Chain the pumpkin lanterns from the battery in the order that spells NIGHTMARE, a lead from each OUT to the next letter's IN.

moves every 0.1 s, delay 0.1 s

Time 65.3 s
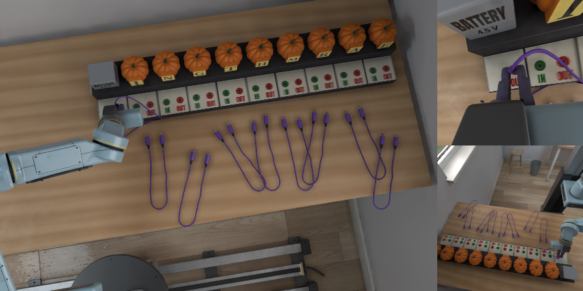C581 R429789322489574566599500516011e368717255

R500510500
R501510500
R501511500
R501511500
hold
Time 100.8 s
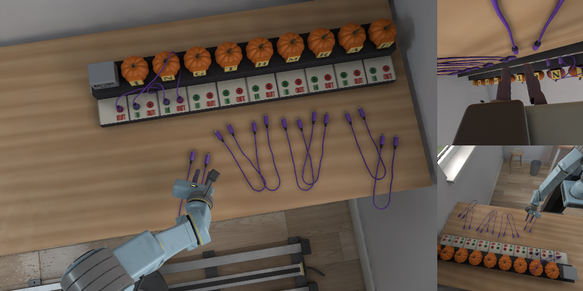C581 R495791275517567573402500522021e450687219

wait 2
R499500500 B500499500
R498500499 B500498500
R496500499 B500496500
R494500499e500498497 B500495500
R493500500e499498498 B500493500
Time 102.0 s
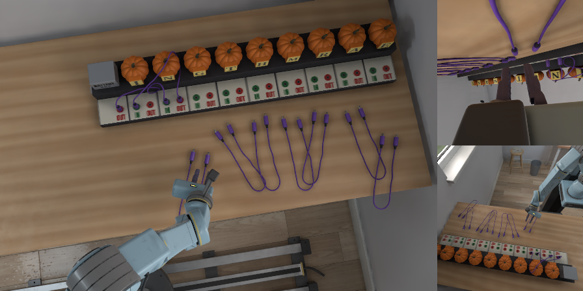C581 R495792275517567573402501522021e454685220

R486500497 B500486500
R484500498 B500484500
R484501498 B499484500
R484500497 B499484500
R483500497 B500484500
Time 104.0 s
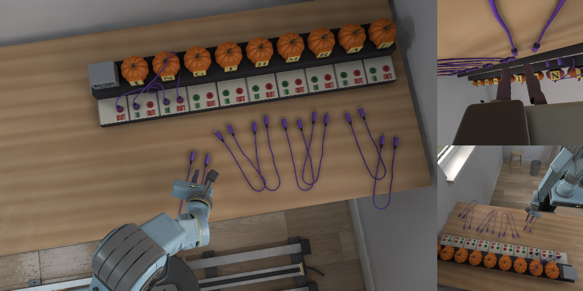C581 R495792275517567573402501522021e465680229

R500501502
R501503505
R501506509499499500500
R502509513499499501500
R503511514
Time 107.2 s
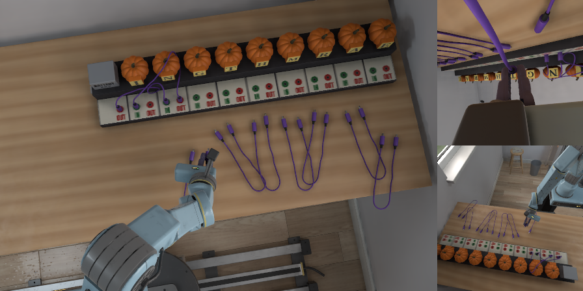C581 R496784287515566574401510511011e461678229

R495487516499475475500
R493494521500470470500
R491497525500467467500
R491499527499466465500
R491500527499465464500
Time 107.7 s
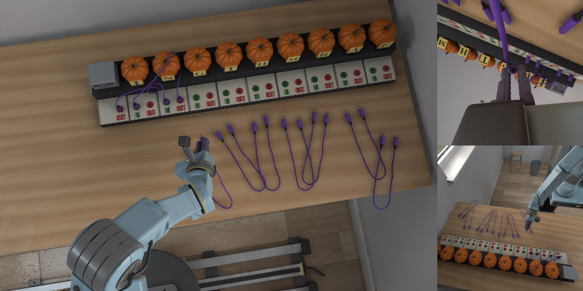C581 R493779298507561579427557463011e456677231

R491500526500465464500
R492500525500464464500e496510513
R492501525499464464500e497510511
R493501525499464463500
R493501525500465464500
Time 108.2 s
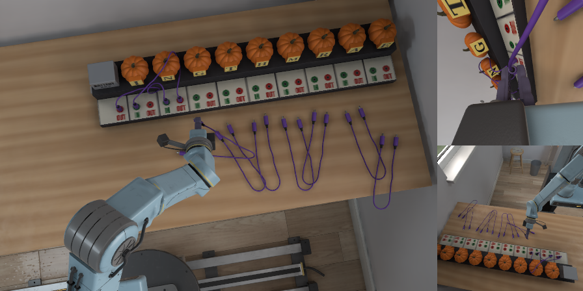C581 R488779312495561579512579440011e452683239

R494501525500464464500
R495502524499464464500
R496502522499466465500
R497501521500467466500
R499501517500470469500
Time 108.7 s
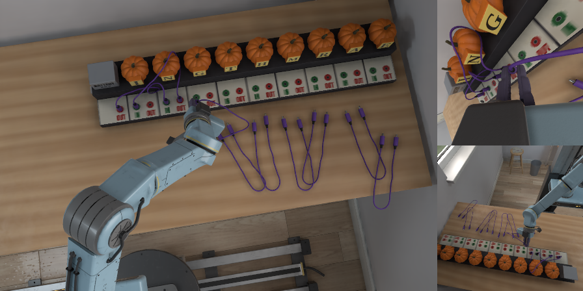C581 R485780325488569572587542475011e449689245

R500500513500474473500
R499501510500480479500
R500504505500486486500
R501507502500491491500
R501510500500496495500
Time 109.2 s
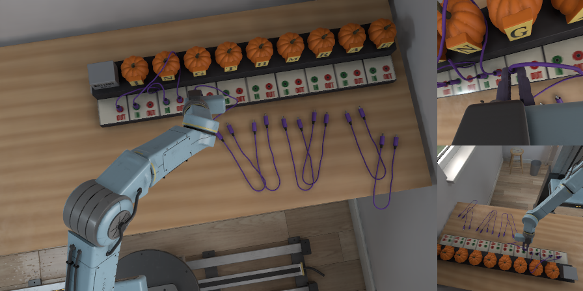C581 R485781330489574567599503513011e447693249

R500511500
R500509500
R500505500500500500500
R499502500
R499501500
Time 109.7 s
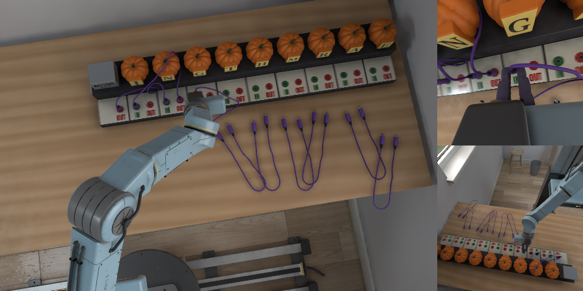C581 R485785331490574566599500515011e448695250

hold
hold
R500501500
R500502501
R500505501
R500508501
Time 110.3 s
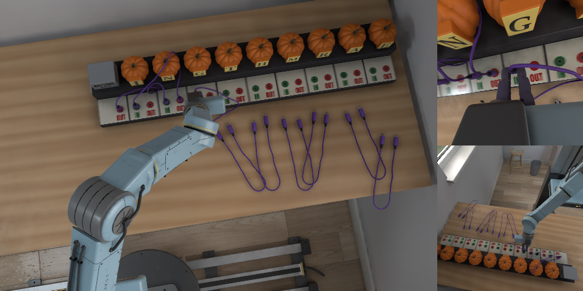C581 R485786331490574566599500515011e448696250

R500510501
R501510501
R501510500
R500511500
R501512500
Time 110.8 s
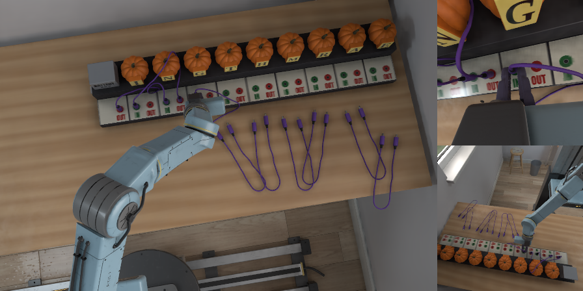C581 R485791331490574566599500516011e449699252

R501512500
R501511500
R501508500
R501506500
R501503500
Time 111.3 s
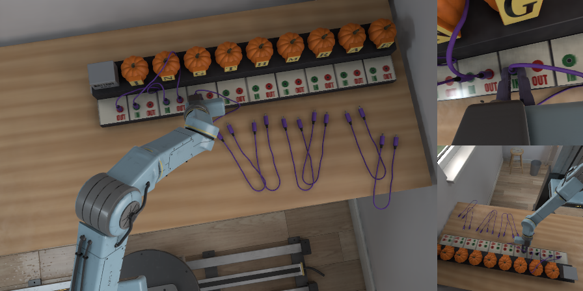C581 R485793331490573567599500516011e450700253

hold
hold
R500501500499500500515
R500500500500500500511
R499500500500500500500
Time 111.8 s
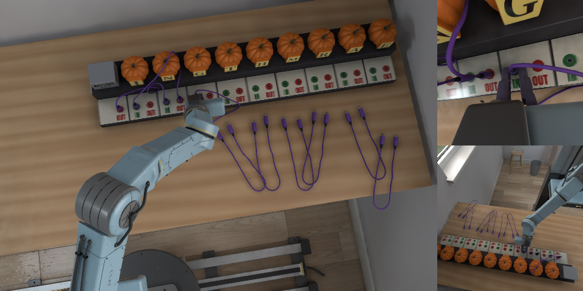C581 R485793331489574566599500516017e450700253

R499499499
R499497498
R499494497
R500486492
R502478488499500500500
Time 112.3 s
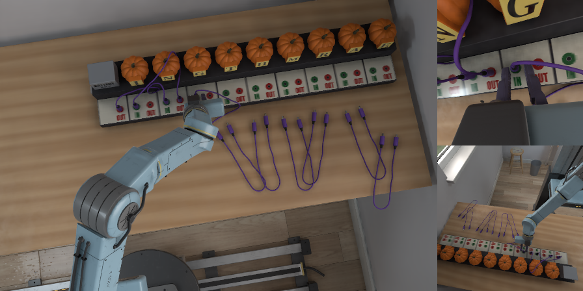C581 R484791330490574567599500516022e450698252

R503472484496500501500
R502472483492500503500
R501474483486500505500e482490497
R500476485480500506500e475501506
R497478486476501506500e479505509
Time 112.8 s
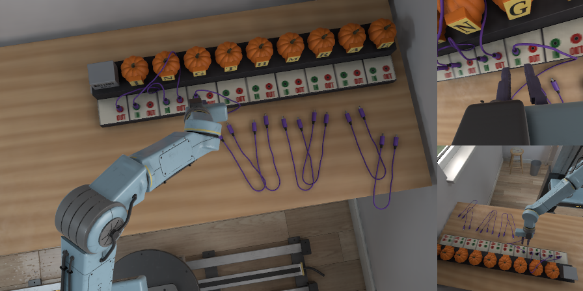C581 R485777321486582555599507515022e445689246

R497480484473502506500e488509510
R497482484470503506507
R495487488469506504500
R494492491468509503500
R492496493469512502508
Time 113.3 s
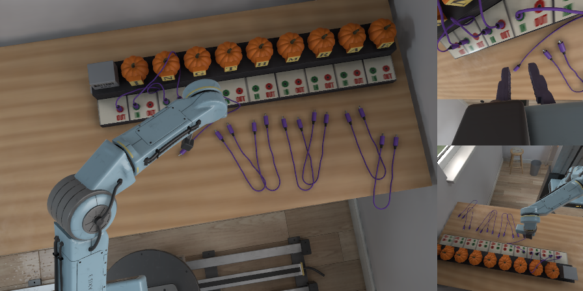C581 R483767314479597509598521499029e439694251

R492500494469516502500
R491503495469520501507e523537515
R491511496471525501500e526539513
R492518495474529502508
R491524496477529504500
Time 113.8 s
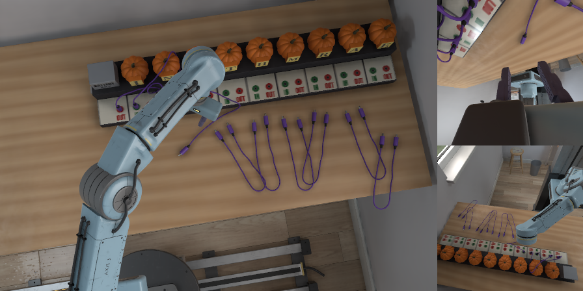C581 R479769311471590466588511454044e447712260

R493526498482526504508
R496526498488519503500
R497524499492512503503
R499517500e509512501
R500510500499502501500
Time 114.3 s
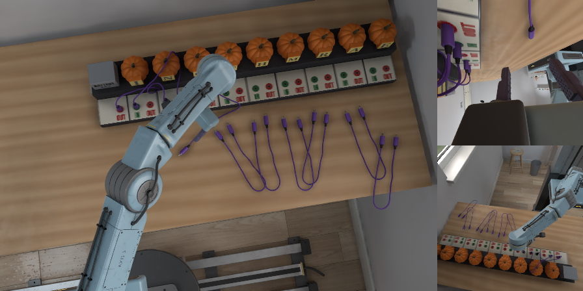C581 R476782310452578459565500424059e456728263

hold
hold
hold
R499502493499499501486
R499506485498497502472
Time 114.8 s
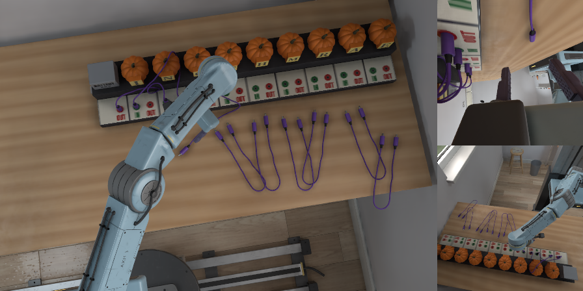C581 R476783309452577459565500424059e457729263

R498510476497495504500
R498515470496494505472
R498520471496495504500
R499523478496496503500
R499524488497497502500
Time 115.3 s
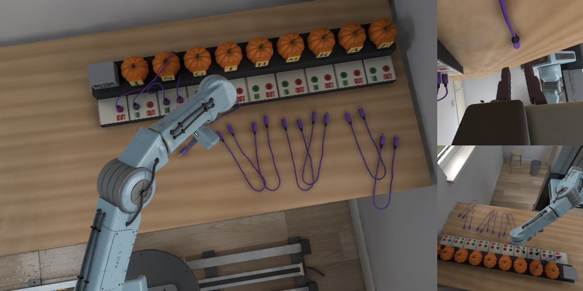C581 R475791296450571450571500429021e452724263

R500522496
R500516499
R500511500
R500507500
R500504500
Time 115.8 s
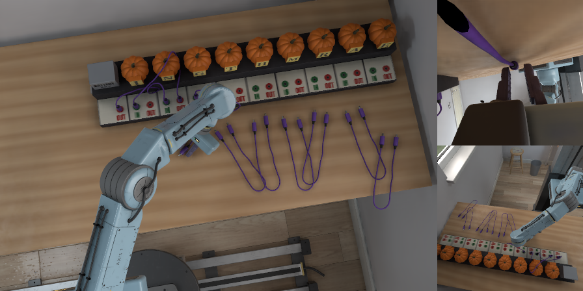C581 R475800294450569448572500431021e452730265

R500503500
R500503500
hold
R500502500
R500502500500500500478
hold
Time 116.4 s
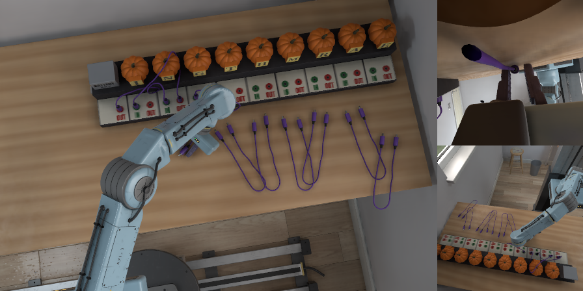C581 R475801294450570448572500431021e452731265

hold
hold
hold
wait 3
R500499500
R500494500
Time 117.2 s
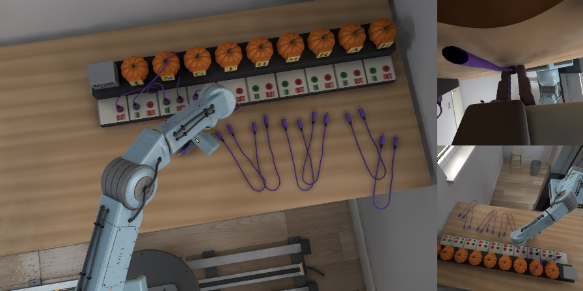C581 R475801294450569448572500431011e453731265

R500484500501500500500e496490499
R500476500502499500500
R499471501507497501500
R497470503515495504500
R490470511528492505500
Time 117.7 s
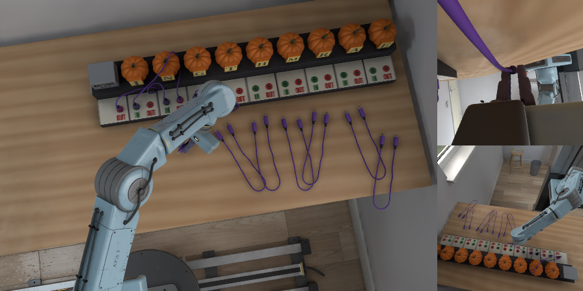C581 R475792294451572451573504432011e451723263

R483472520538490505500
R479479526541491501500e473455483
R477488530541493498500e471463484
R476494531539494494500e470468484
R477497530537494489500e469472485
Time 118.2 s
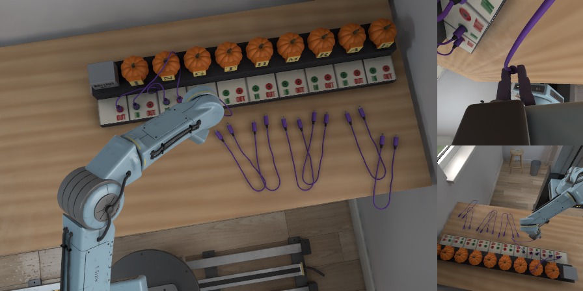C581 R466780305451587496582544462011e439700255

R478499530535495485500
R480501527531494483500
R483502523527494481500
R484502522526494480500
R487503517522493481500
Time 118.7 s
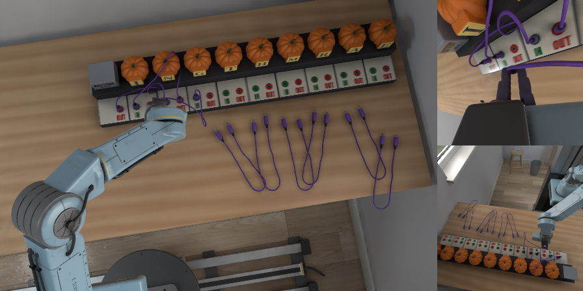C581 R455779320472585545595532498011e426688248

R493506510518493483500
R497508506515494485500e488504502
R498510503510496489500
R499511502505498494500
R501509501502499498500
